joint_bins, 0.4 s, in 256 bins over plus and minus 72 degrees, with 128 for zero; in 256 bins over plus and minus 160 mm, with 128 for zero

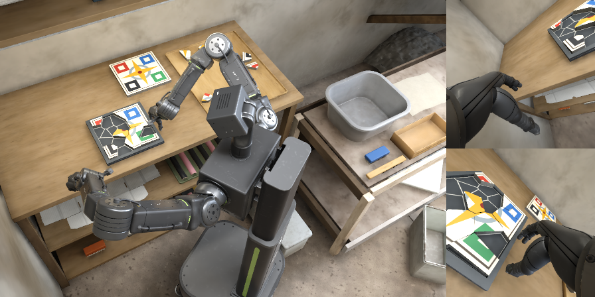R joints 124 27 -137 121 67 -67 125, 494 -148 65, -1 0 -100, 87 -49 -1, 53, tips 13 6 104, 20 72 105, 5 72 105, -8 34 56, -18 33 50. L joints -32 134 16 117 78 -25 57, 519 270 110, 0 -1 -100, -98 18 0, 79, tips 13 7 104, 20 -85 106, 5 -85 105, -8 -34 55, -18 -33 50. Torso joints 637. Base. Camera -242 790 1492, 25 -54 -80, -87 -48 6

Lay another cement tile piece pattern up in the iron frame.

123 189 135 140 105 128 71 167 128 128 128 128 128 128 128 128 128 128 128 128 128 128 128 129 128 127 128 129 129 127 250 128 128 128 128 128 128 128 128 128 128 128 128 128 128 128 127 128 128 128
